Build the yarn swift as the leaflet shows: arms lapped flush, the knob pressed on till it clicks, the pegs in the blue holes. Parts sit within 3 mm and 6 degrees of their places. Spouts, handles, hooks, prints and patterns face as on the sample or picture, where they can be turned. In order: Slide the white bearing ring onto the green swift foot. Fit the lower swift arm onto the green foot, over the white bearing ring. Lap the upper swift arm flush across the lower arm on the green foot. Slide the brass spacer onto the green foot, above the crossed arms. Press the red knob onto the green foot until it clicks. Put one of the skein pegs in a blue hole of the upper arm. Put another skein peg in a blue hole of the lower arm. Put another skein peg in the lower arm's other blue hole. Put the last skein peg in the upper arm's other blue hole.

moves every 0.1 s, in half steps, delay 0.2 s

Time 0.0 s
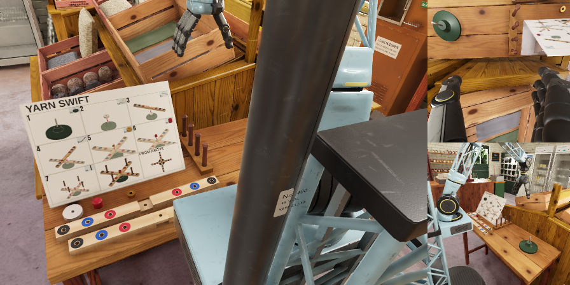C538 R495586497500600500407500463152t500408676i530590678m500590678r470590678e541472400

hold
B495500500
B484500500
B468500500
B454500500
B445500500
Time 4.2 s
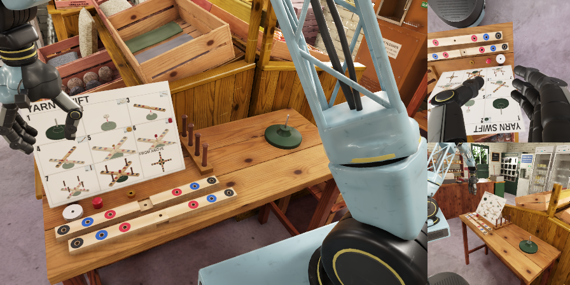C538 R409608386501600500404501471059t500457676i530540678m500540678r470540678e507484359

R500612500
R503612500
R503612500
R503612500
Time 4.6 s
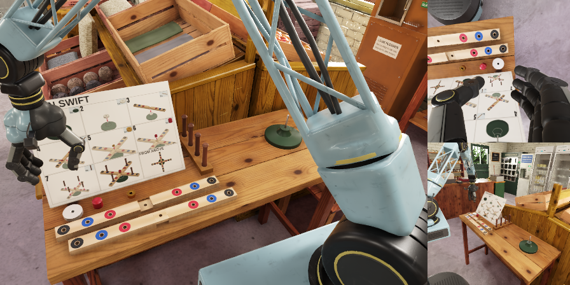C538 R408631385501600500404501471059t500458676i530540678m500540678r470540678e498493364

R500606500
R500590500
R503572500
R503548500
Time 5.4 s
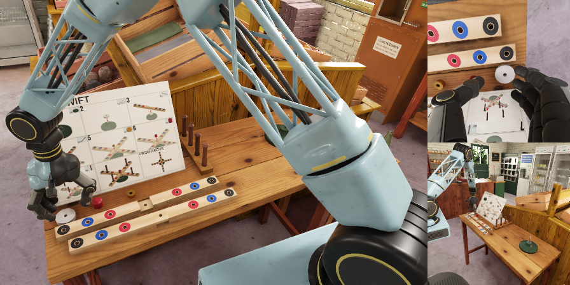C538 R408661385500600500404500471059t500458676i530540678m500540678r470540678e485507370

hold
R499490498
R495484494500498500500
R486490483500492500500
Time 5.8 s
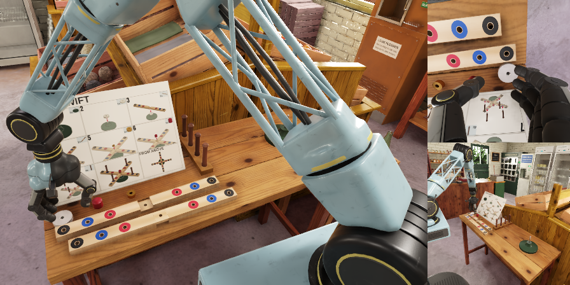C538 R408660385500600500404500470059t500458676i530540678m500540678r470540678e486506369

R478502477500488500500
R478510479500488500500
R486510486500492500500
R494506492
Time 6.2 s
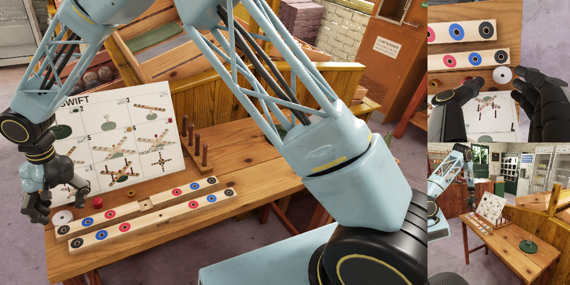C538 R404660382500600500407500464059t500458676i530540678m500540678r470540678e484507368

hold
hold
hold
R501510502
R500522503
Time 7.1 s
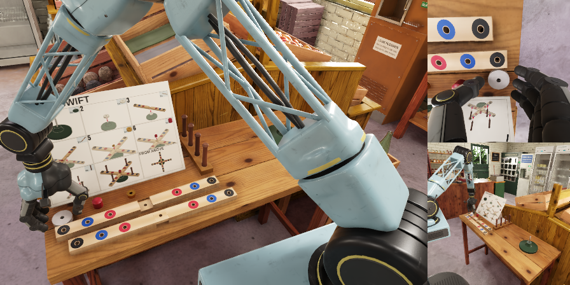C538 R403667381500600500407500463059t500458676i530540678m500540678r470540678e480512369

hold
hold
Rt500503500i500497500m500497500r500497500
Rt500505500i500495500m500495500r500495500
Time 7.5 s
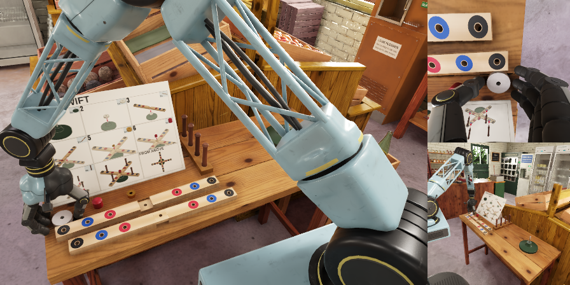C538 R403668381500600500407500463059t500458676i530540678m500540678r470540678e480513370

hold
Rt500505500i500495500m500495500r500495500
Rt500505500i500496500m500495500r500495500
Ri500496500
Rt500501500i500500501m500500501r500500501
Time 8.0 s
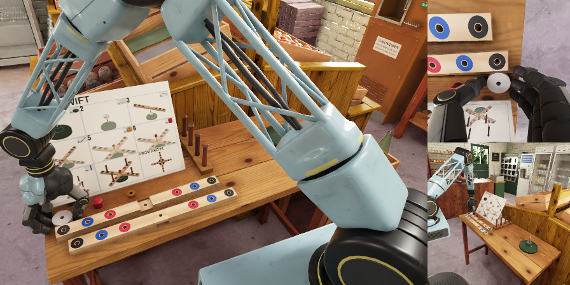C538 R403668381500600500407500463051t500461676i530536678m500536678r470535678e480513369

Rt500504499i500499500m500499500r500499500
Rt500507499i500498500m500497500
Rm500497499r500498499
Rt500507499i500497499m500495499r500497499
hold
Ri500497500
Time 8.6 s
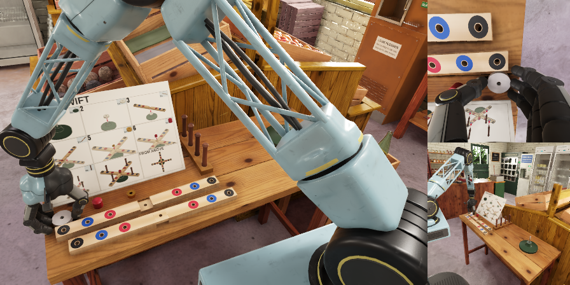C538 R403668381500600500407500463047t500465675i530532677m500535678r470530677e480513370

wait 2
R500502500
R500498500
R500494500
R500488500m500493499r500499500
R500474500
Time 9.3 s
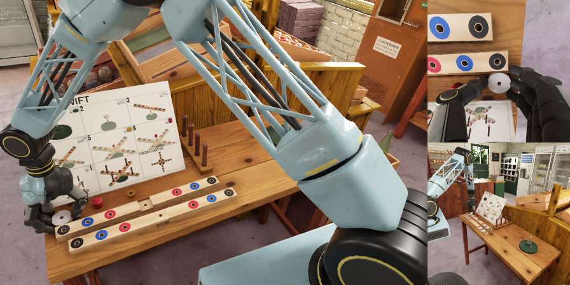C538 R403668381500600500407500463046t500466675i530530678m500535678r470529677e480512369

R501458502
R501432502
R501410502
R507394502
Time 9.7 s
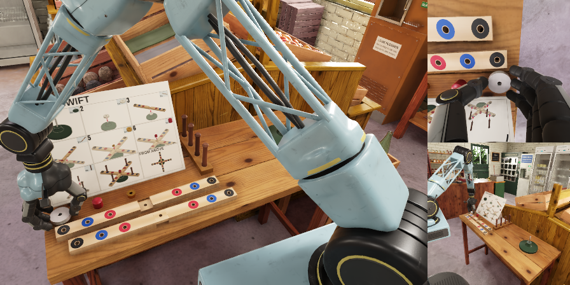C538 R403662381500600500407500463046t500466675i530530678m500535678r470529677e484507368

R516394510
R536408525499504498500
R557430538499508498500
R579460552500510500500
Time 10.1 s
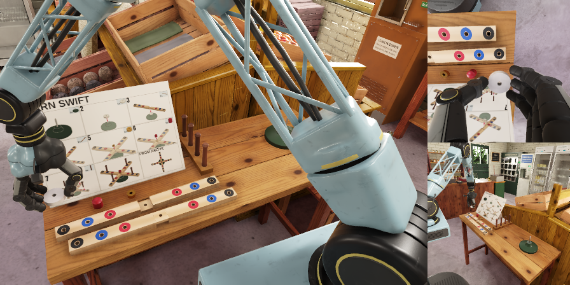C538 R406641383500600501407500463046t500466675i530530678m500535678r470529677e495496365

R592482559500510500500
R596496564499510498500
R596500564499510498500
R598502562499512498500
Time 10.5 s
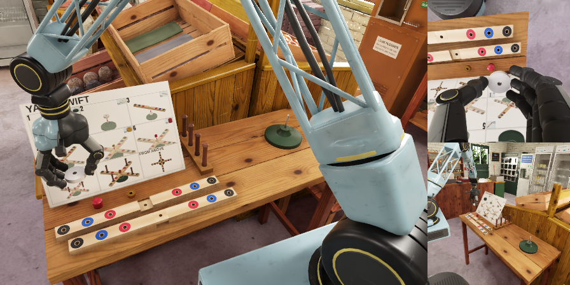C538 R425633395500600500405500470046t500466675i530530678m500535678r470529677e508488367

R598500562500512500500
R596500564500510500500
R596500564502510499500
R598502562500512497500
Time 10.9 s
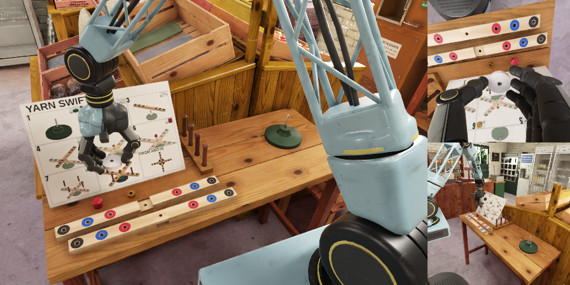C538 R442633406499600500403499477046t500466675i530530678m500535678r470529677e520484370

R596502564499512498500
R596500564500510500500
R598500562502510499500
R596500561500510497500
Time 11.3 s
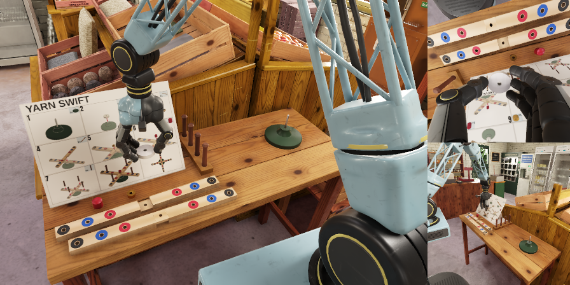C538 R462633420500600500401500485046t500466675i530530678m500535678r470529677e530481373

R595502562499512498500
R597502565500512500500
R598500562502512499500
R595500562502510499500
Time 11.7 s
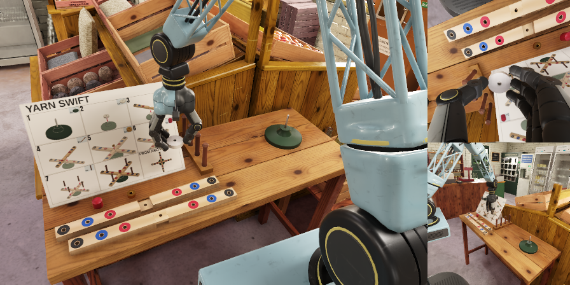C538 R482634433500600499400500493046t500466675i530530678m500535678r470529677e540481376

R595500562500510500500
R599502564500512500500
R599500564502512499500
R595502562502510499500
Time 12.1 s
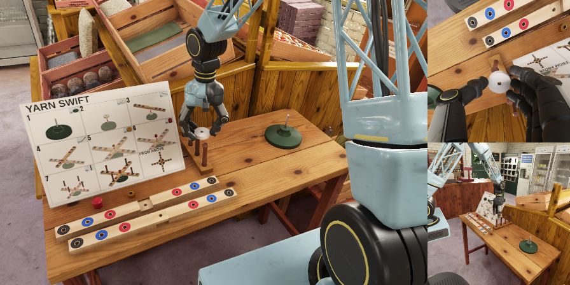C538 R503634446500600500400500500046t500466675i530530678m500535678r470529677e549482380

R595502562500510500500
R598502562500512500500
R599500564502512499500
R596500561502510499500
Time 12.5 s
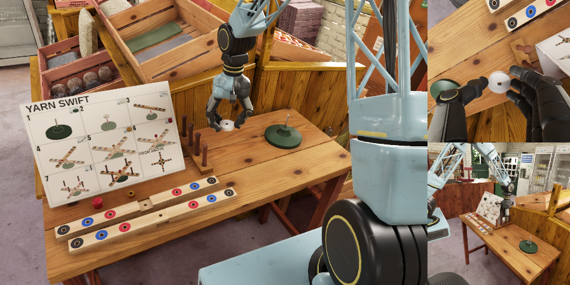C538 R523634459500600500400500508046t500466675i530530678m500535678r470529677e558484384

R595500562502510499500
R596500564500512500500
R596502564500512500500
R598502562502510499500
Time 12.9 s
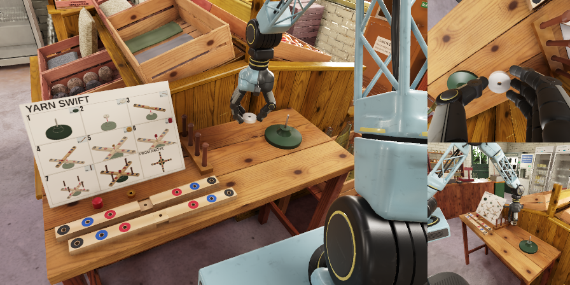C538 R543634472500600500401500516046t500466675i530530678m500535678r470529677e566488390

R596502561502510499500
R593500560502510499500
R591502560500512500500
R579500552500510500500
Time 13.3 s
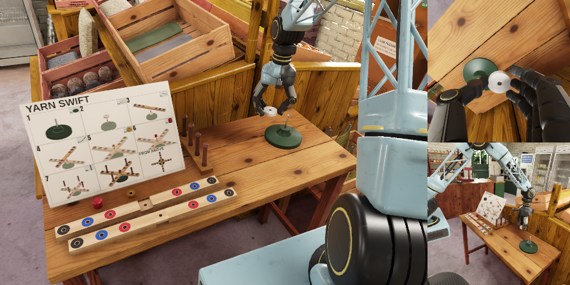C538 R565635487500600500403500525046t500466675i530530678m500535678r470529677e575494396

R565500542502508499500
R544500529
R527500517502502499500
R511500507
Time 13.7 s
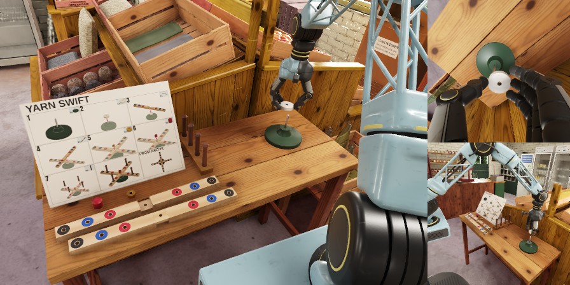C538 R579635495500600500405500530046t500466675i530530678m500535678r470529677e581500401

hold
hold
hold
R500500500m500491498r500499500
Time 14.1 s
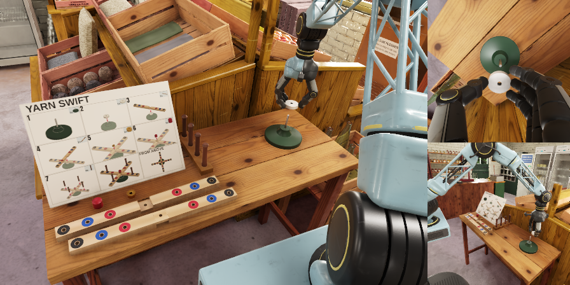C538 R581635497500600500405500531046t500466675i530530678m500535678r470529677e581500401

R499502496
R496504485501500502500
R491508474503500503500
R488514463503500503500
R489516468501500504500
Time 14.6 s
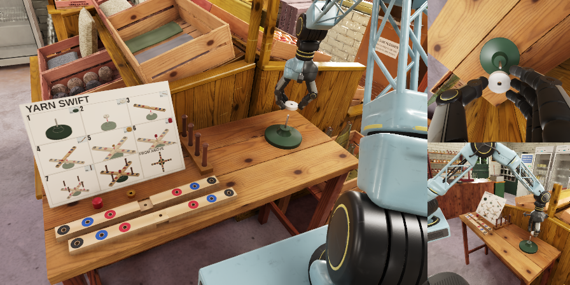C538 R580636494500600501405499531046t500466675i530530678m500535678r470528677e582499399

R493516482
R501514494
R500514500
R500512500
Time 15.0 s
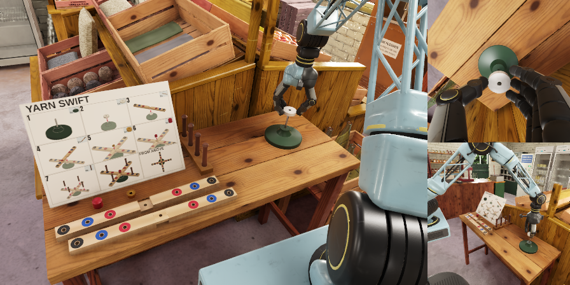C538 R579639490498600502405497531046t500466675i530530678m500535678r470528677e582498398

R500510500
R500516500
R500526500
R500538500
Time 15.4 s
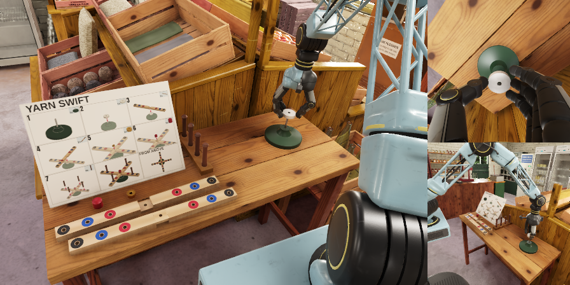C538 R579642490498600502405497531046t500466675i530530678m500535678r470528677e583499399

R500546500
R500546500
R500540500
R500530500
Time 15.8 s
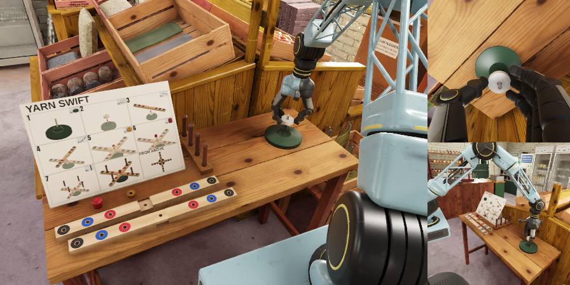C538 R579651490498600501405497531046t500466675i530530678m500535678r470528677e583503403

R500520500
R500510500
hold
hold
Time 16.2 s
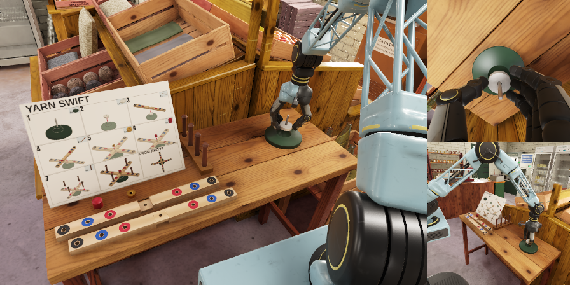C538 R579656490498600501405497531046t500466675i530530678m500535678r470528677e583506406

R500500500t500504499i500499500m500494499
Rt500501500m500498500
Rt500499500i500501500m500501500
Rr500501500
Rt500499500i500502500m500501500r500502500
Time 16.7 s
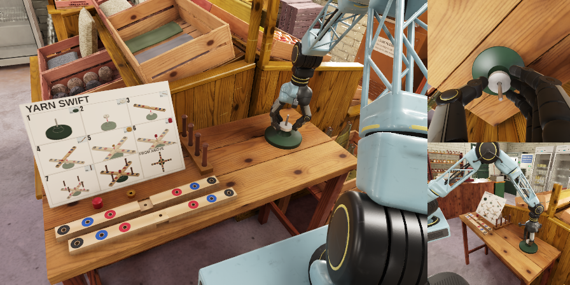C538 R579656490498600502405497531047t500465676i530529678m500536678r470528677e583506406

Rt500499500i500502500
Rt500496500i500504500m500503500r500504500
Rt500495500i500504500m500504500r500504500
Rt500497500i500505500m500503500r500505500
Ri500504500m500501500r500505501
Rt500501500i500498500m500498500r500500501
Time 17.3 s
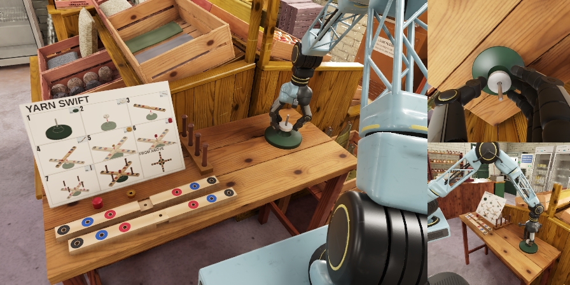C538 R579656490498600502405497531055t500461676i530534678m500540678r470532677e583506406

R500490497t500504500m500495500
R500478497m500495500
R495470491500502500500m500495500
R488472479500504500500t500502500i500499500m500499500r500498500
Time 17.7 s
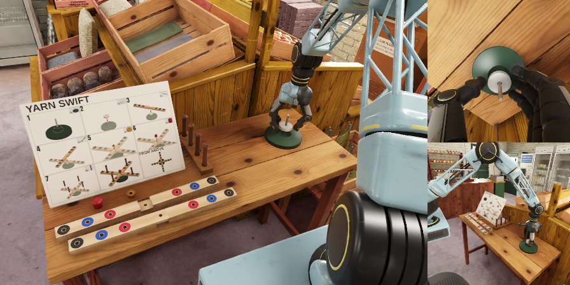C538 R579655490498600501405497531051t500462676i530534678m500537678r470534678e583505405

R476480455500508500500t500501500m500499500r500500501
R466488430499512498500m500499500r500501500
R456498412499514498500r500501500
R451504403500514500500m500499500
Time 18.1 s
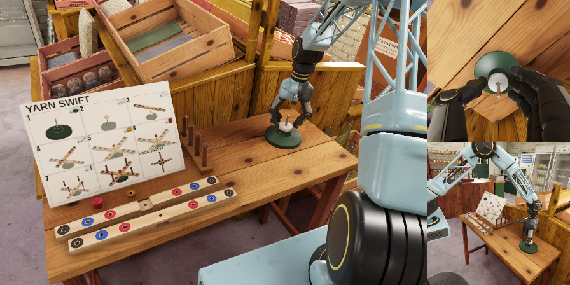C538 R575650483498600502406497535046t500465676i530533678m500534678r470533678e580498399

R450506398498516501500
R450506398497516500500
R449508400497516500500
R447508401497516500500
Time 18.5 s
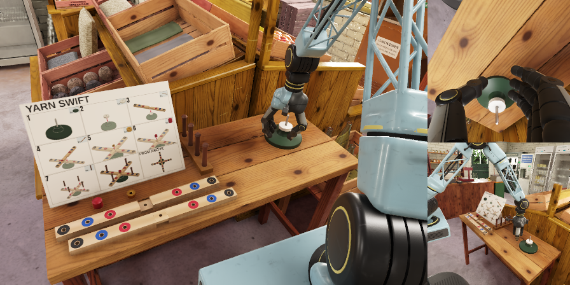C538 R565650463498600502411497545046t500465676i530533678m500534678r470533678e572489390

R443508405497516500500
R438508409497516500500
R432510414497516500500
R426508419500518500500
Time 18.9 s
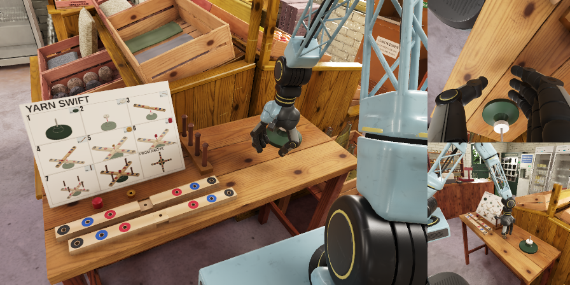C538 R554652443499600501416498555045t500465676i530533678m500533678r470533678e563483383

R418508425500518500500
R412508430497518500500
R408508438497516500500
R403508445498516501500
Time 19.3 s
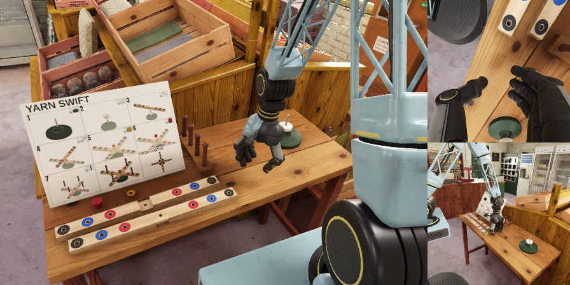C538 R538654426499600502424498565045t500465676i530533678m500533678r470533678e550480377

R400508450498516501500
R397508460500518500500
R394510468499516498500
R391508471498516501500
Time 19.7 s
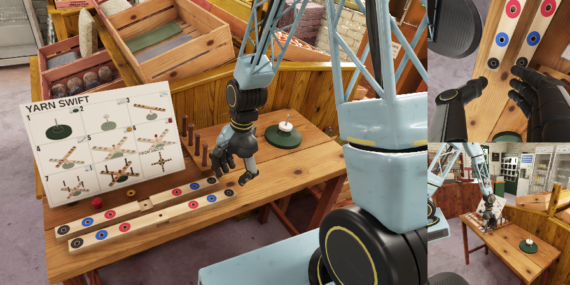C538 R518656415499600501433499574045t500465676i530533678m500533678r470533678e534480372

R392508472498516501500
R393506474500516500500
R393508474500514500500
R397508476500514500500
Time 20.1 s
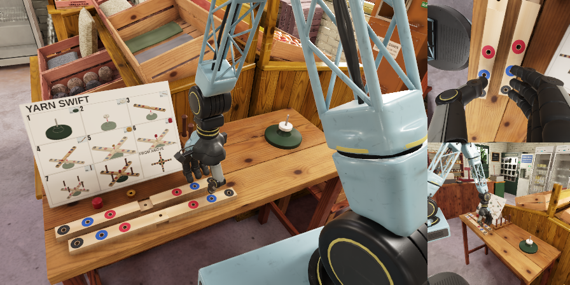C538 R495657409500600500442500582045t500465676i530533678m500533678r470533678e518483367

R414506477498512501500
R431504482498510501500
R453502490501508502500
R471502493
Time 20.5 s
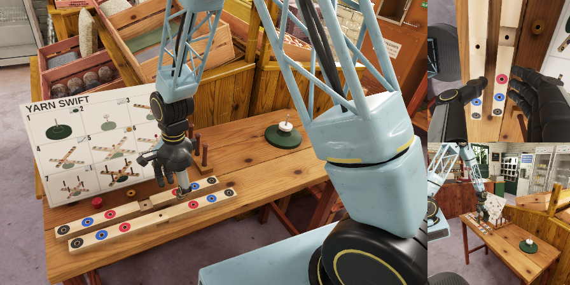C538 R475659404501600500451500587045t500465676i530533678m500533678r470533678e506486363

R486502496
hold
hold
hold
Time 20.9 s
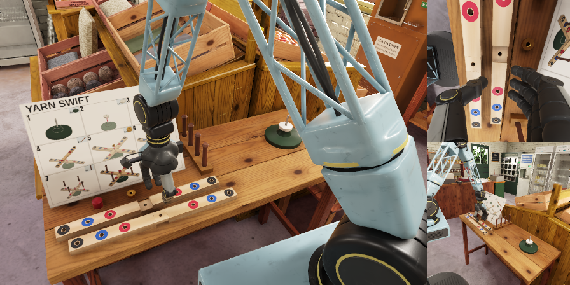C538 R470659402500600501453500588045t500465676i530533678m500533678r470533678e504487361

R500506503
R499516508
R499524508
R500528503
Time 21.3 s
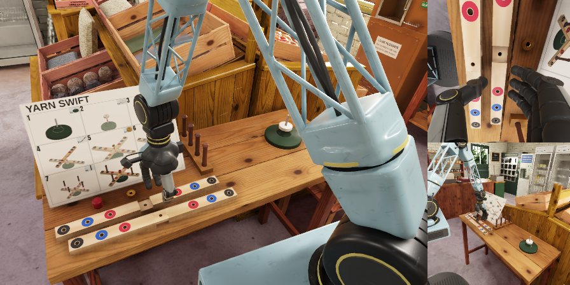C538 R470661403500600501453500588045t500465676i530533678m500533678r470533678e503488362

R500524500
R500520500
R501516502
R500514500
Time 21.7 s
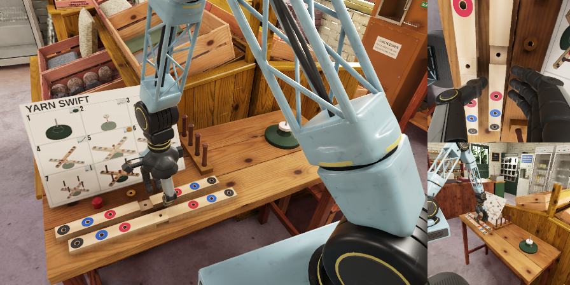C538 R470665404500600500453500588045t500465676i530533678m500533678r470533678e500492366

hold
R500502500
Rt500499500i500499500m500498500r500498500
Ri500496500m500494500r500494500
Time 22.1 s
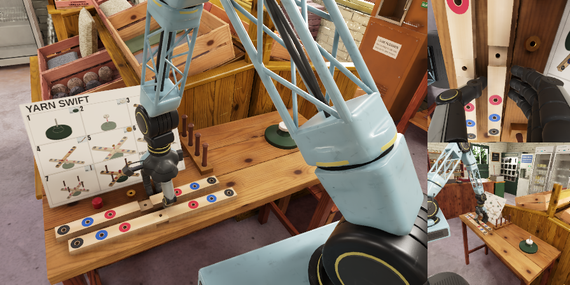C538 R470668404500600500453500588045t500465676i530533678m500533678r470533678e500493367

Ri500492500m500491500r500491500
Ri500495500m500495500r500495500
Ri500496501m500495500r500495500
Ri500496500m500496500r500496500
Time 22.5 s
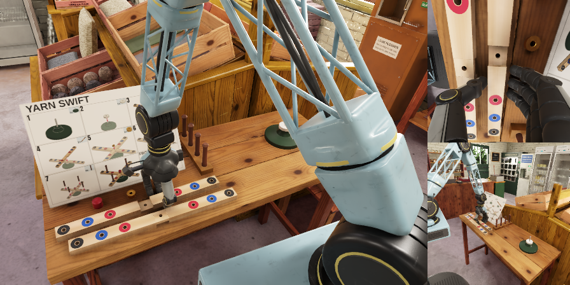C538 R470668404500600500453500588039t500465676i530528678m500527678r470527678e500493367

Rt500507499i500497499m500496499r500496499
Rt500518495i500492497m500492497r500492497
Rt500528491i500488496m500487495r500487495
Rt500529489i500487495m500485494r500485494
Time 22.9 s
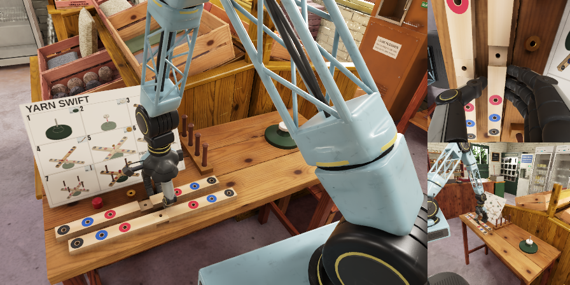C538 R470668404500600500453500588033t500466675i530523677m500523678r470523678e500493367

Ri500485495m500484494r500484494
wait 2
R500488500m500484495r500484495
R500474500
R500450500
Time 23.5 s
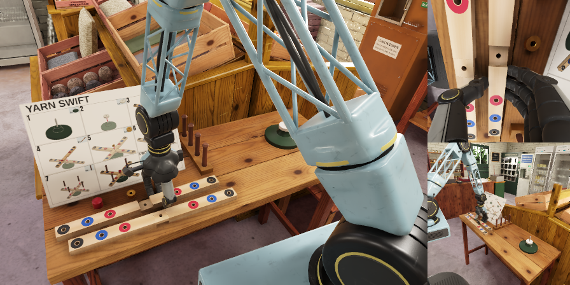C538 R470667404500600500453500588030t500469675i530523677m500522677r470522677e500493366

R502430499
R501406502
R505392503
R516392513497498500500
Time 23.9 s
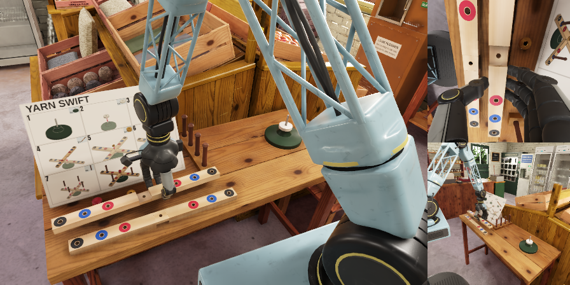C538 R470654404500600501453499588030t500469675i530523677m500522678r470522677e507484359

R530404524497496500500t500526490i500486496r500485495
R554430544500492500500
R571454558500488500500
R583478566500486500500
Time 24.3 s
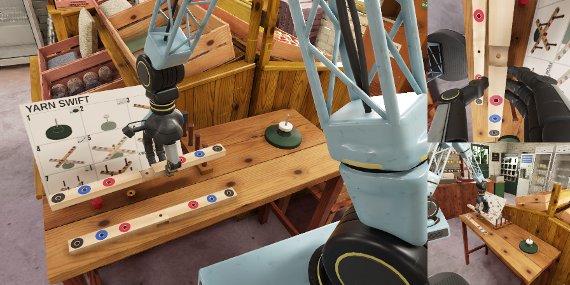C538 R476634409500600501450499587030t500469675i530523678m500522678r470522677e520475351

R588492573497486500500
R590498571500486500500
R591498573500486500500t500525491i500487495m500485495
R591500570500486500500r500486495
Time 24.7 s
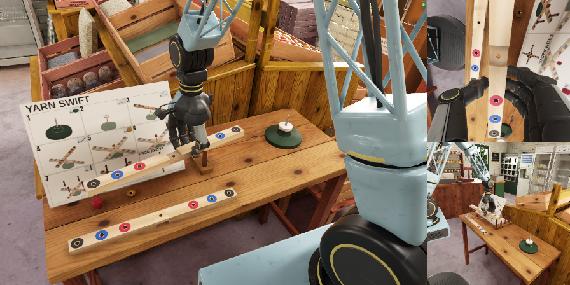C538 R494631423500600500442500581030t500469675i530523678m500522678r470522677e529474357

R591500570500486500500
R590498571500486500500
R590496571500486500500
R590498571500486500500
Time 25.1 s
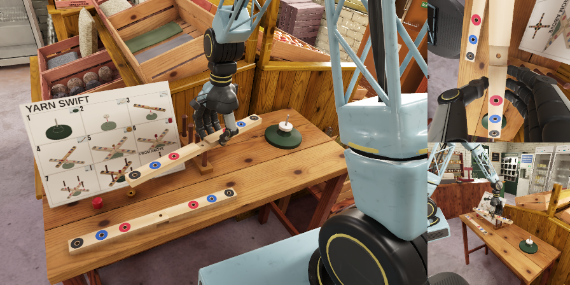C538 R513631438500600500433500575030t500469675i530523678m500522678r470522677e537475365

R590500571500486500500
R590498571500486500500e532518539
R590498571500486500500e533520540
R590500571502486499500
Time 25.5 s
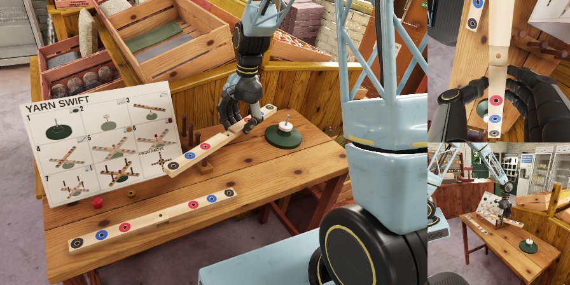C538 R534631455500600500425500566030t500469675i530523678m500522678r470522677e545479374

R591500570502486499500
R591498570500486500500
R590498571500486500500
R590498571500486500500
